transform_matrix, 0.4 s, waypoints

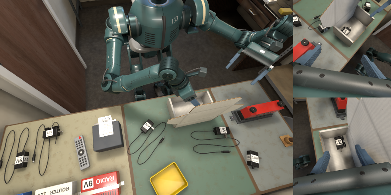R 510 33 165, 28 58 -76, 96 -12 26, 69. L 460 262 197, 32 -53 -79, -87 -49 -3, 110. Base. Camera 706 -229 679, -43 11 -90, 24 97 1
right matrix: -0.058 0.958 0.280 0.510 0.804 -0.121 0.583 0.033 0.592 0.259 -0.763 0.165; gripper: 0.069
left matrix: 0.369 -0.873 0.318 0.460 -0.696 -0.486 -0.529 0.262 0.617 -0.026 -0.787 0.197; gripper: 0.110
base: 0.000 0.000 0.000

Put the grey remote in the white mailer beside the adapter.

right matrix: 0.134 0.931 0.340 0.512 0.800 -0.305 0.517 -0.112 0.585 0.203 -0.786 0.199
left matrix: 0.369 -0.873 0.318 0.460 -0.696 -0.486 -0.529 0.262 0.616 -0.026 -0.787 0.197
